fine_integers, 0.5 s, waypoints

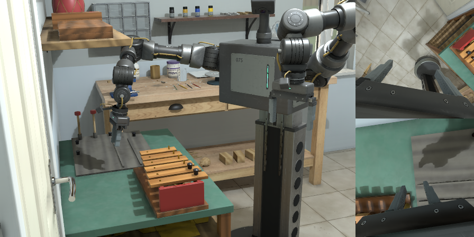R 563 -395 135, 19 -8 -98, -38 -93 0, 44. L 499 389 364, 0 0 -100, 0 -100 0, 110. Base. Camera 1559 967 740, -68 -67 -29, -70 72 -3
56344,-39463,13530,30265,-5954,3201,4434,49944,38949,36384,31404,4,-5,11000,0,0,0

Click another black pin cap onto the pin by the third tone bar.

57548,-59480,9043,29520,-7082,4703,4434,49938,38894,36404,31411,-3,-5,11000,-6,-1,-1
